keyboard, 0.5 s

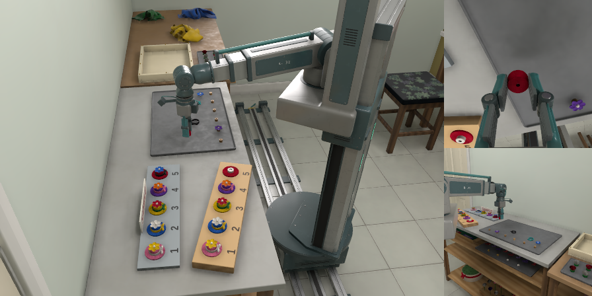R -141 863 1281, 0 100 0, 17 0 99, 28. Base. Camera 944, 0 59 80, 100 0 0

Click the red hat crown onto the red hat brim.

> d69 r12 s78 x28
